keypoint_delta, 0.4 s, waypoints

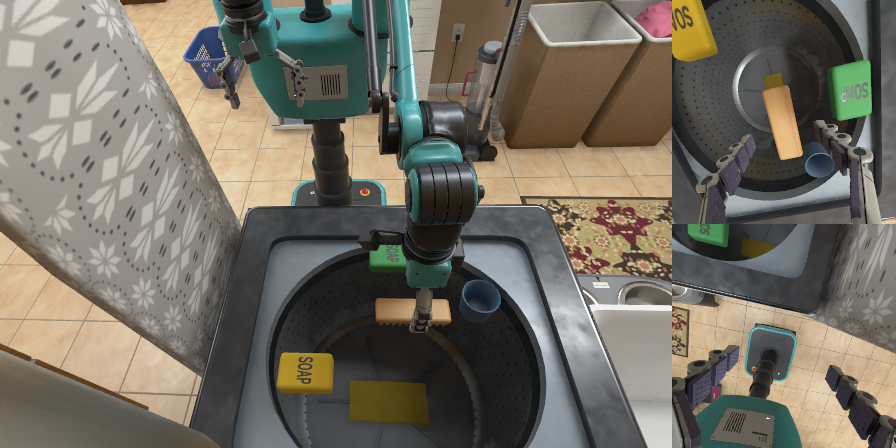R -163 400 618, 0 100 0, -100 0 5, 116. L 94 553 267, 0 100 0, 6 0 100, 86. Camera 629, -6 79 61, 100 7 0

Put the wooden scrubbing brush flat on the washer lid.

R500500500500500500500500500 L500546500
